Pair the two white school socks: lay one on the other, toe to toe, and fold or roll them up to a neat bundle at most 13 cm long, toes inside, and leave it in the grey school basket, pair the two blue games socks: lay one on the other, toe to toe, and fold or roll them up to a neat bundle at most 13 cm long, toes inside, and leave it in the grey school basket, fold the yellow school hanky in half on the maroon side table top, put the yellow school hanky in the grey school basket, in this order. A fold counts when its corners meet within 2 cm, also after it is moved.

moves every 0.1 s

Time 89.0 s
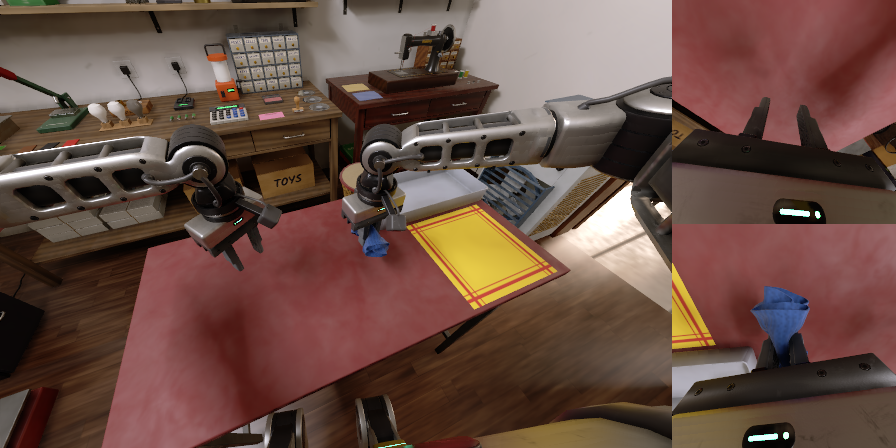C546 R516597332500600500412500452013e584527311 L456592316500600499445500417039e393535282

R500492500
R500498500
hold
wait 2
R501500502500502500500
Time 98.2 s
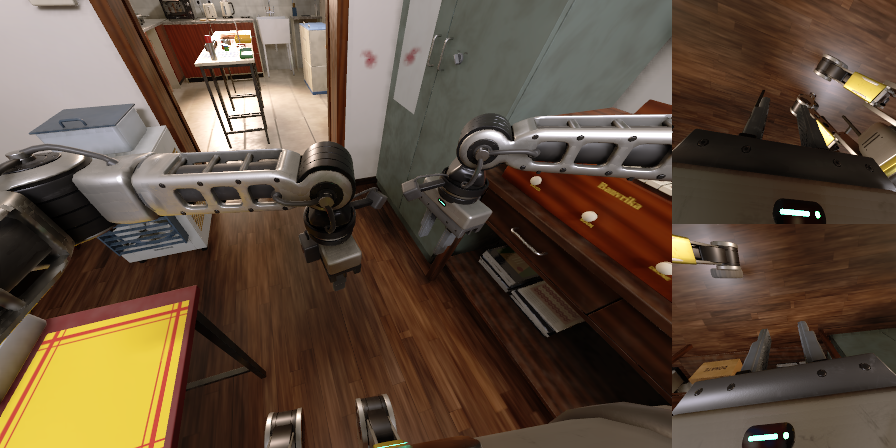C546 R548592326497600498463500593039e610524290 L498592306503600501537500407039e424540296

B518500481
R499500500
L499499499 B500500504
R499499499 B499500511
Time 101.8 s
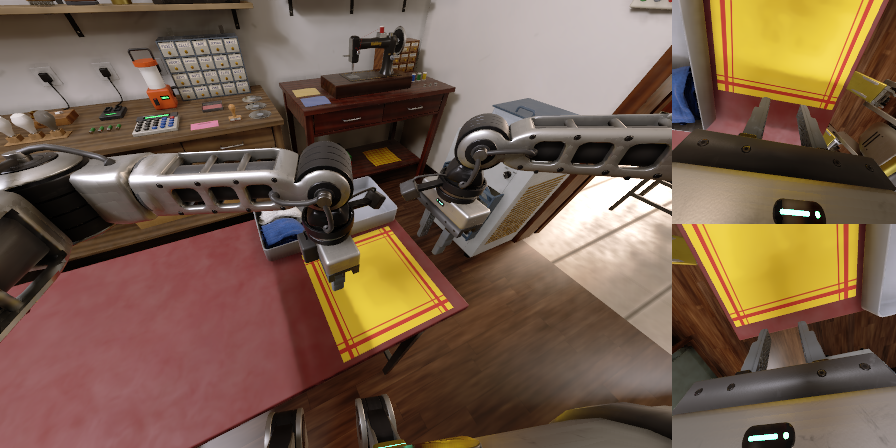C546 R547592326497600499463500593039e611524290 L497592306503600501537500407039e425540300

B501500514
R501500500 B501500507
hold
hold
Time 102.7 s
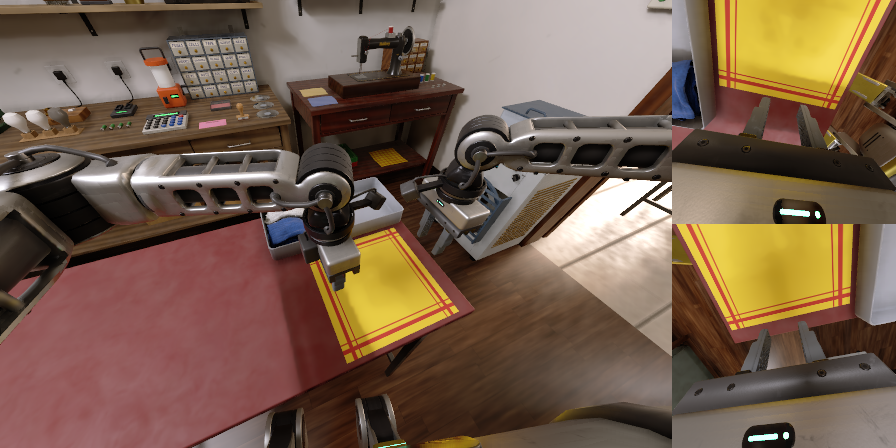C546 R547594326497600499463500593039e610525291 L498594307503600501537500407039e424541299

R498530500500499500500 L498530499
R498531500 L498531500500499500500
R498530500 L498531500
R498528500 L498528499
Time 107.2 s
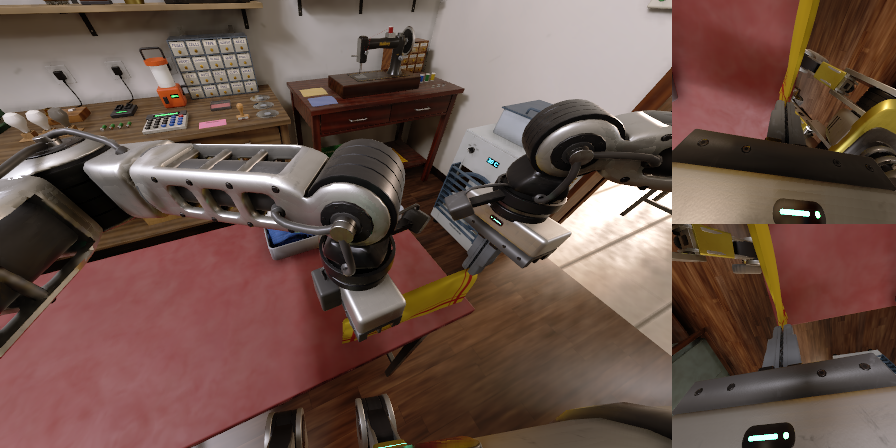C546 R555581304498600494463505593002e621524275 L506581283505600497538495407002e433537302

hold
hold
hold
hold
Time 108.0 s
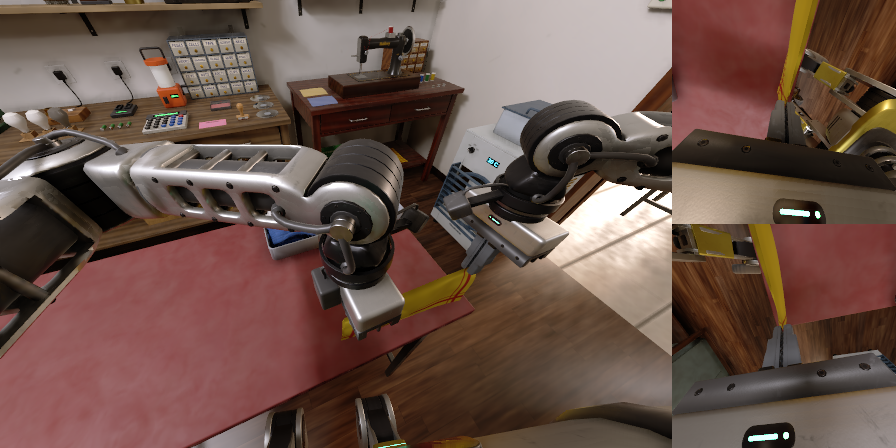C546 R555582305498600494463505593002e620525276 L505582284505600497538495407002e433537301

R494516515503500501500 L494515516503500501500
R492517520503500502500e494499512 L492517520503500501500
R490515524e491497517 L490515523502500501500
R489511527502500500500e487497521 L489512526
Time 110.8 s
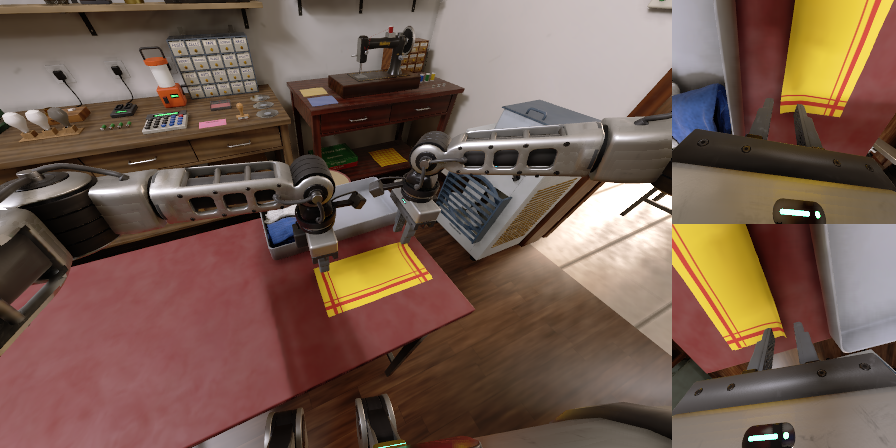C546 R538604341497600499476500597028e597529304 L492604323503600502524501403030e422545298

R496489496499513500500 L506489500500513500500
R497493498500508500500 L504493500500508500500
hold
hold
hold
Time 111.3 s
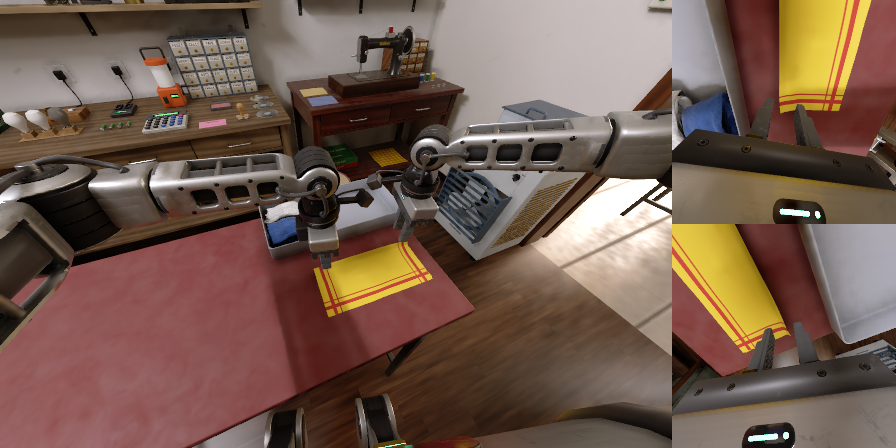C546 R537602341497600499486501599028e597527303 L493602323503600502514501401030e423543298

R500510498 L499509501
R500519497 L498518502
R499522498 L497523502
R499521498 L497522501
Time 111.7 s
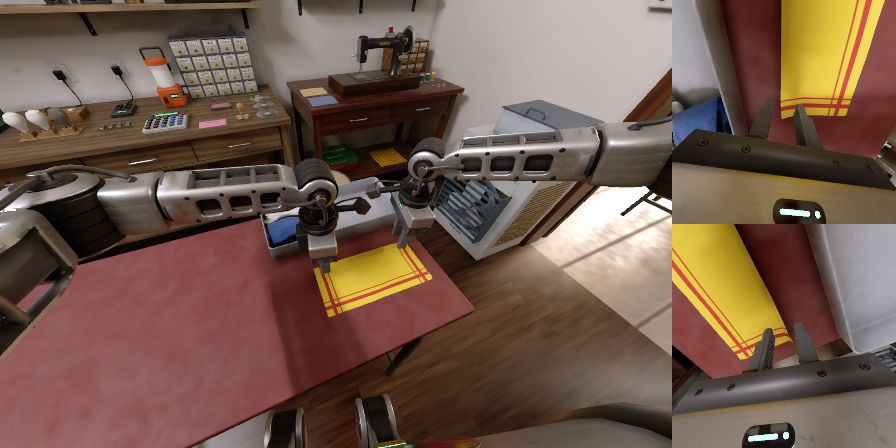C546 R537608340496600499486501599028e596530304 L492608323503600501514501401030e423546298

R500518498 L498517501
R501513499500500500491 L500513500500500500490
R501507498 L501507498
R500502497500500500492 L501502496500500500493
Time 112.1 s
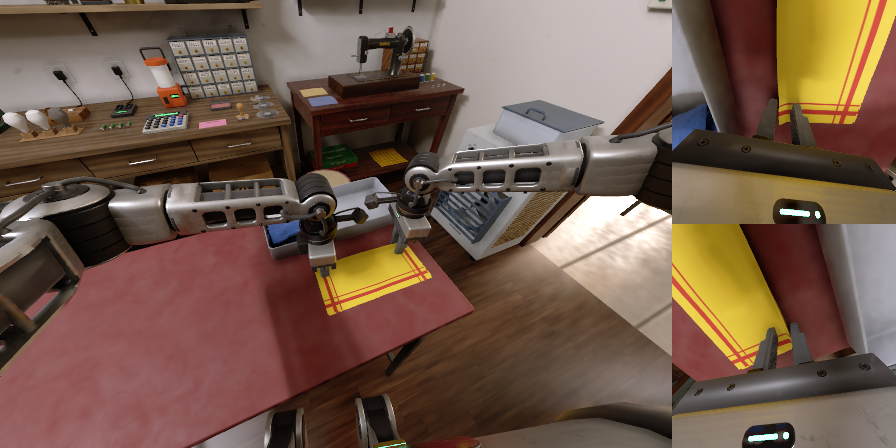C546 R537614339497600499486501599019e596533305 L492614323503600502514501401020e423549297

R501502496 L500502496
R501502495500500500493 L500502495500500500494
R501502494500500500493 L501502494500500500494
R502502494500500500495e503497498 L501502494500500500495
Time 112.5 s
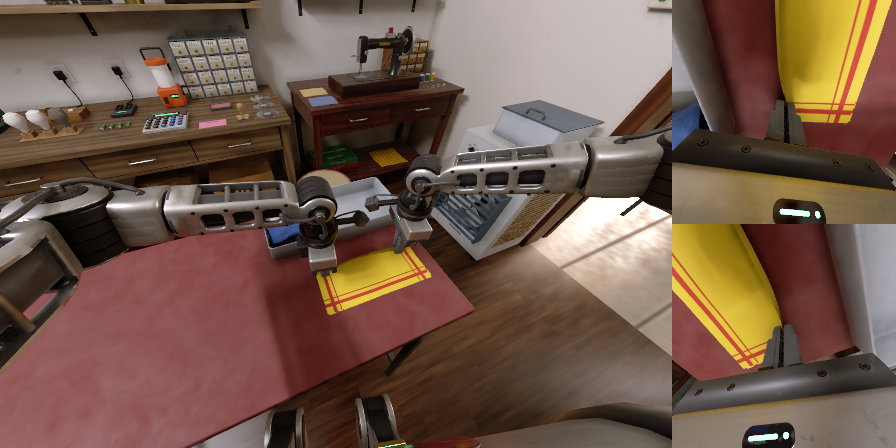C546 R537614337497600499486500599003e597533304 L493614321504600502515501401003e423549297

R501502495 L500502495
R501501498 L500500497
R500491499 L499490500
R500479501 L499479502
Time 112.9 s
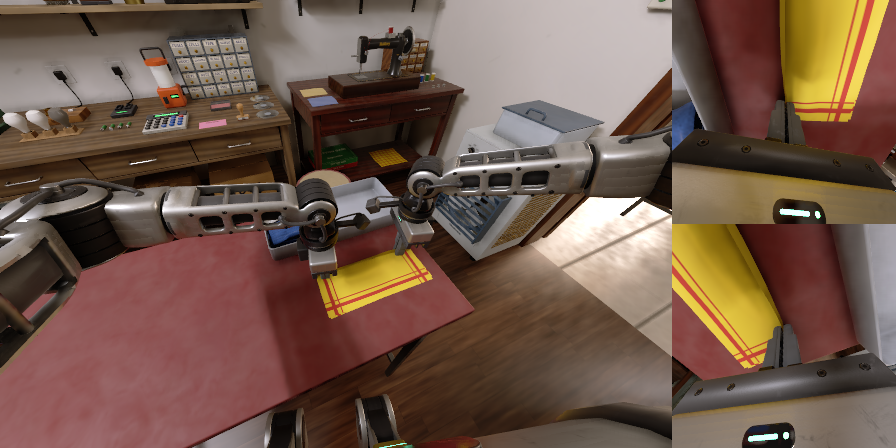C546 R537613336497600499486501599002e597532303 L493612320503600502514501401002e422548297

R499472502 L499473502
R499474502 L499474501
R500485501 L500484501
R500495500
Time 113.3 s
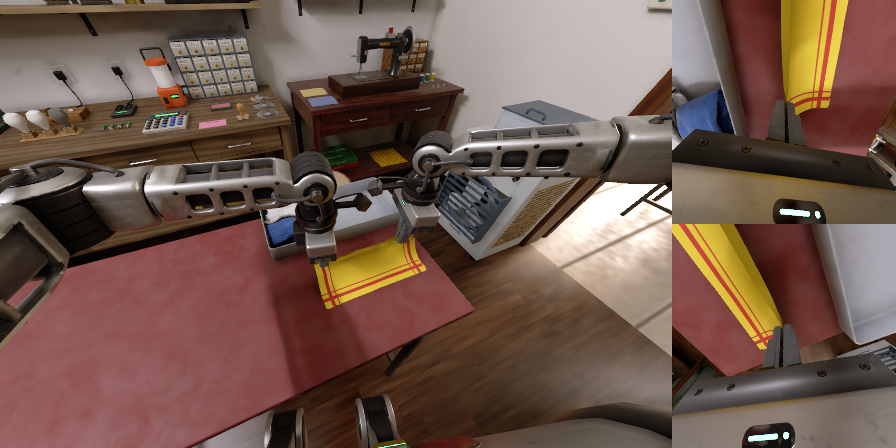C546 R537603337497600499486501599002e599528302 L492603321504600502514501401002e422543298

hold
hold
hold
hold
R498488505 L498488504
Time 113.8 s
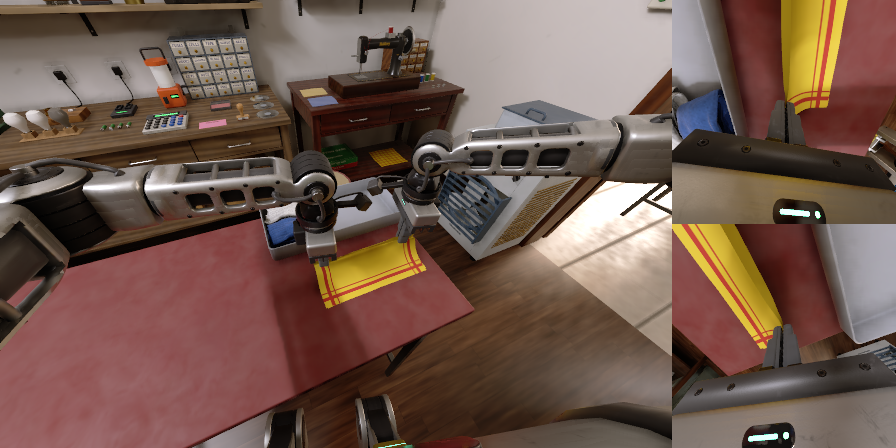C546 R537602337497600499486501599002e599528302 L492602321503600502514501401002e422543298

R497475510 L497475510
R498470519 L498469520
R499471529 L501471527
R498476537e483490510 L503475534500501501500
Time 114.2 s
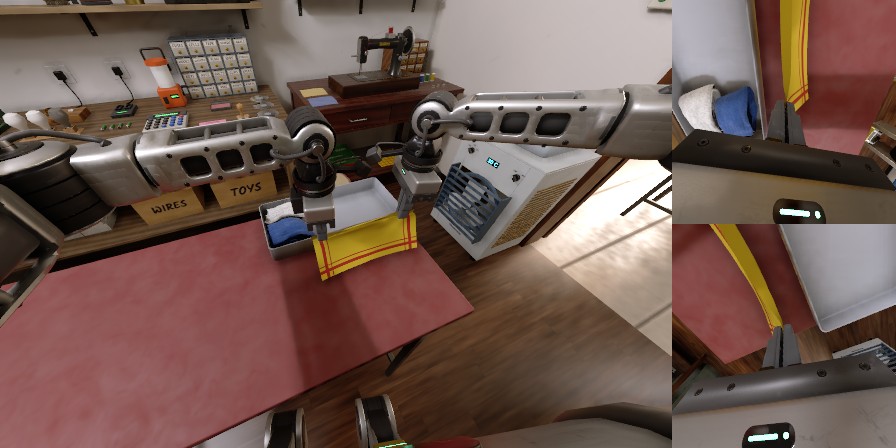C546 R536589347497600499486501599002e595523304 L492589331503600501514501401002e423537299

R498482541501501500500e479492512 L502482539501501501500
R495491542503501501500e477498513 L497491541503500501500
R491498542505500502500 L493498541504500501500
R488506539506500502500 L489506539506500502500
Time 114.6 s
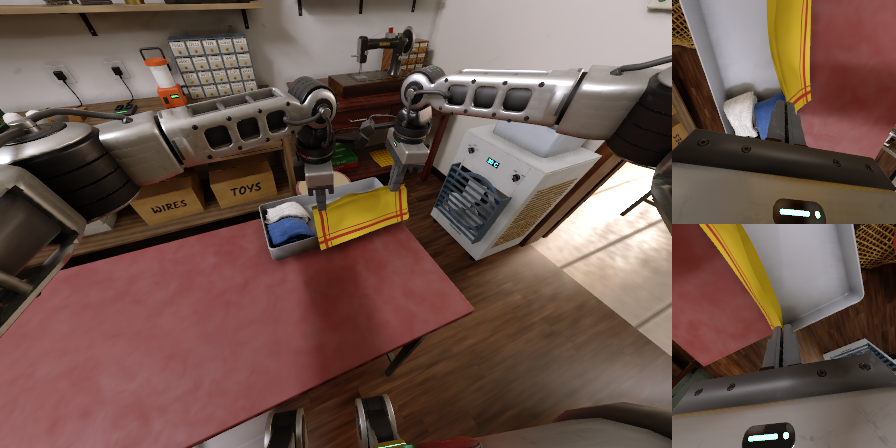C546 R533586365494600503486496599002e585522310 L490586348502600505514505401002e431533301

R487512536506500502500 L487512536507500503500
R487517533507500502500 L488516532507500502500
R488520529507500502500 L489518529506500502500
R490522525506500502500 L490521524506500503500
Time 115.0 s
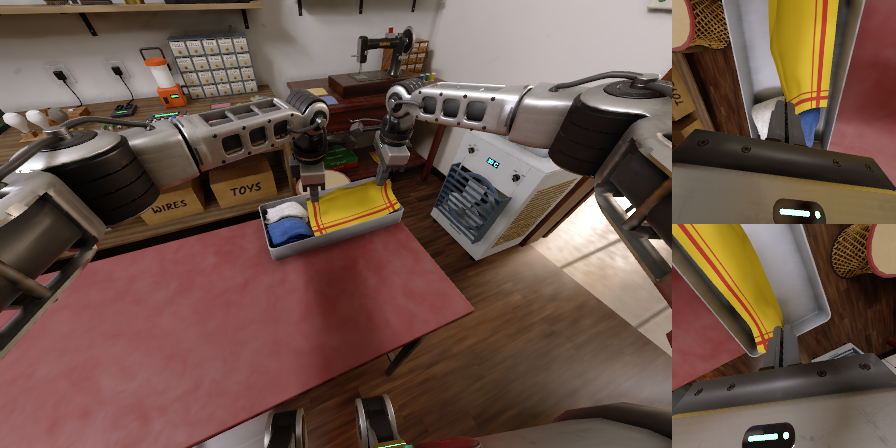C546 R527593379491599511487487598002e575528314 L485593362498599514513514402002e436535302

R492523521506500502500 L491522521506500502500
R494523517505501502500 L493522517505500501500
R495522513504501501500 L495522513503500501500
R496522509 L497522509502500501500
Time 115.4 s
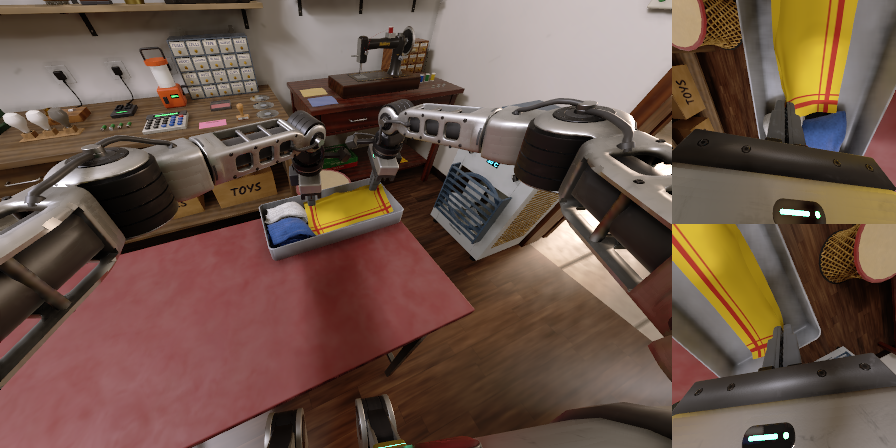C546 R525603386489598518488481597002e568534316 L482603369496598520513520403002e439540302

R498522506 L498522506
R498520504 L498520505
R498517504500500501515 L499518504500500500515
R499511504 L499510503
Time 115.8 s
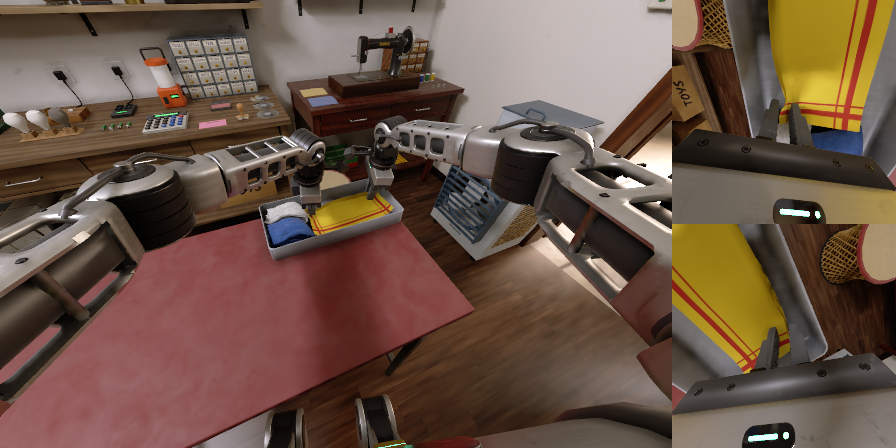C546 R524611388489598518488481597017e563540316 L481612371495598520513521403017e443544301

R500504504 L499503503
L500500502
hold
hold
hold
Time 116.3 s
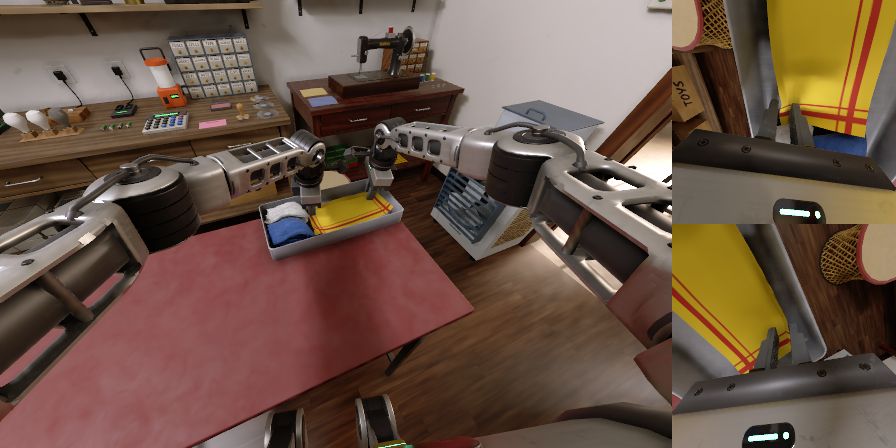C546 R524612389489598518488481597017e561541316 L481612372495598520513521403017e445545301

hold
R500498500 L500498500
R501488498 L501488498
R502477496 L501477496
R502470494 L502470494
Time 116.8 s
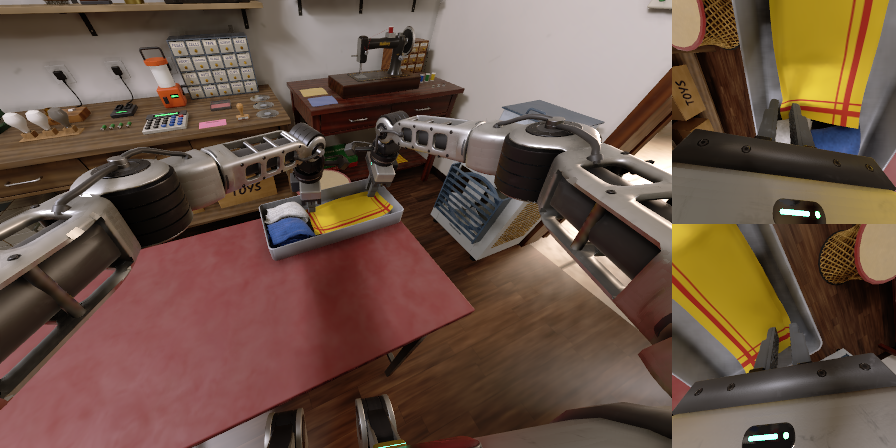C546 R524607388489598518488481597017e564538316 L481607371495598521513521403017e442542301

R503468492500500499504 L503468492500500500504
R507469487498500499500 L503470485498500499500
R512473480496500499507 L503473477496500498507
R517478473494499498500 L503478468494500498500
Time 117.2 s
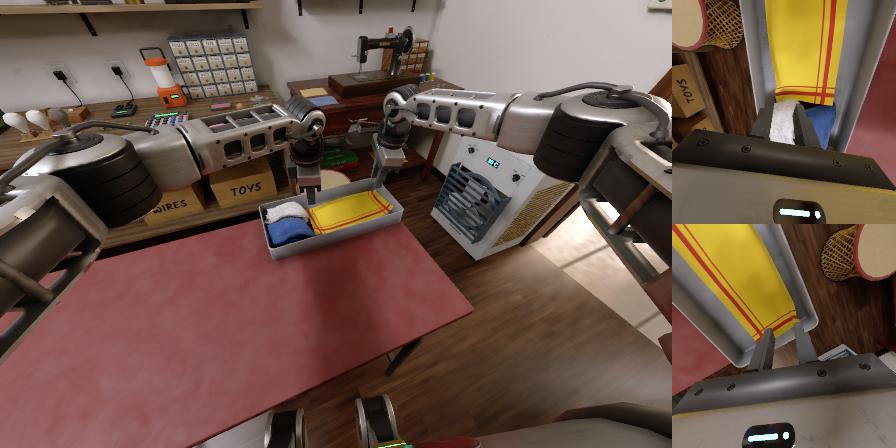C546 R527593382490598516488483598028e574529315 L483593364497598518513519403028e435536302

R520483468492499497507e525482491 L504482462492500498508
R521485467492500497500e526486489 L504485459492500497500
R521486467492500497505e524489489 L504486460492500497505
R519487470492500497500 L503487464492500497500
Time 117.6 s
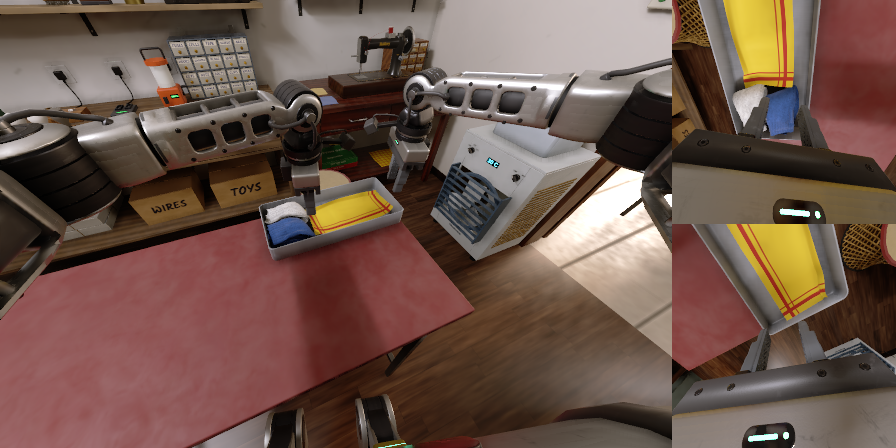C546 R537586368495600505487495599040e585523310 L484586347501600507513507401041e426533300

R516490476494500498500 L503490471493500497500
R509494487496500499500 L501494484
hold
R500500500
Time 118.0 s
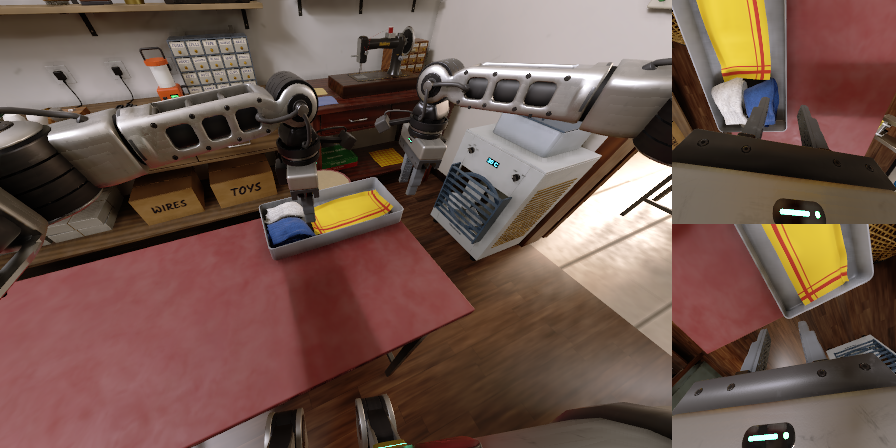C546 R541583361496600499487501599040e590521308 L485583339503600502514501401041e422532299

L500501500
hold
hold
hold
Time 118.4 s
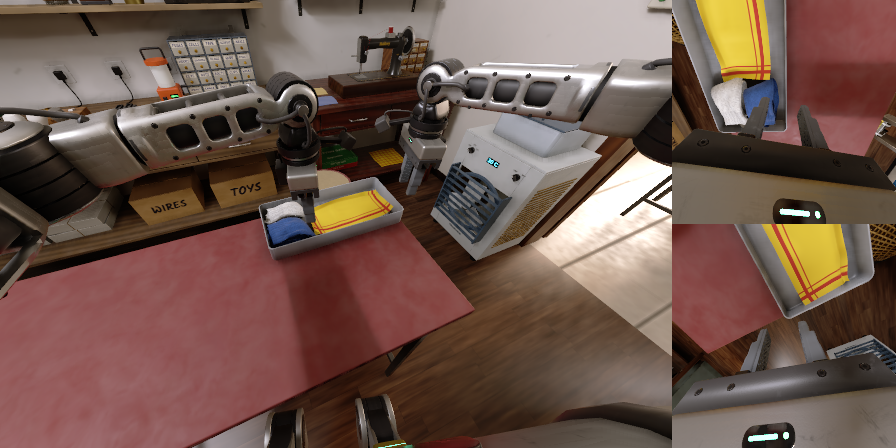C546 R541583361496600498487501599040e590521308 L485583339503600501514501401041e422532299

hold
hold
hold
hold
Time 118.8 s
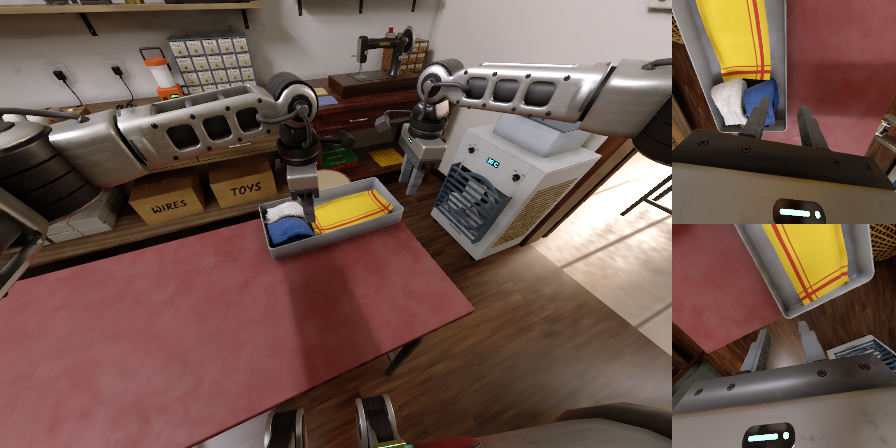C546 R541583361496600498487501599040e590521308 L485583339503600501514501401041e422532299

hold
hold
hold
hold
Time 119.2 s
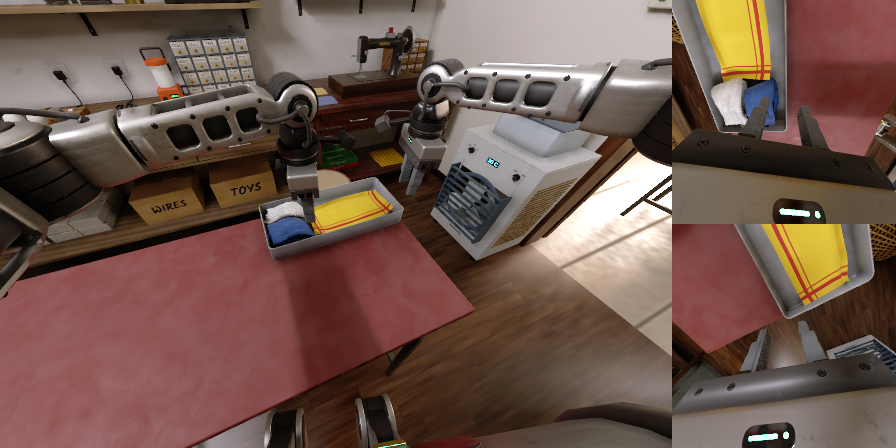C546 R541583361496600498487501599040e590521308 L485583339503600501514501401041e422532299

done
